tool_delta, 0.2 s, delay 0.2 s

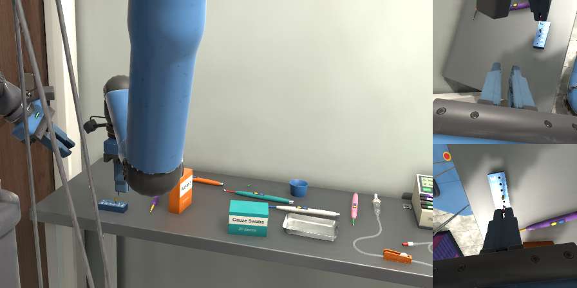R -195 471 1060, 0 100 0, 23 0 97, 3. L -337 400 1105, 62 72 32, -10 47 -88, 16. Camera 533, 2 32 95, 100 -5 0

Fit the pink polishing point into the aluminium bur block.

R500500510500500500497 L500500500
